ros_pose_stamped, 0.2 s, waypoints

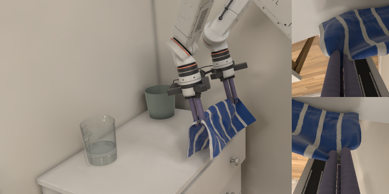R 481 -157 945, -23 0 -97, 79 -59 -19, 9. L 504 51 944, -23 3 -97, -11 -99 -1, 9. Camera 51 948 1383, 56 -76 -32, -82 -56 -10
right_pose: {position: {x: 0.4807, y: -0.1571, z: 0.9448}, orientation: {x: -0.885, y: -0.451, z: 0.106, w: 0.053}}
right_gripper: {position: 0.0089}
left_pose: {position: {x: 0.5038, y: 0.0507, z: 0.9440}, orientation: {x: -0.992, y: 0.055, z: 0.116, w: 0.011}}
left_gripper: {position: 0.0087}

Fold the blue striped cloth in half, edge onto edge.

right_pose: {position: {x: 0.4570, y: -0.1438, z: 0.9388}, orientation: {x: -0.871, y: -0.469, z: 0.127, w: 0.068}}
right_gripper: {position: 0.0048}
left_pose: {position: {x: 0.4713, y: 0.0655, z: 0.9380}, orientation: {x: -0.989, y: 0.033, z: 0.143, w: 0.013}}
left_gripper: {position: 0.0045}
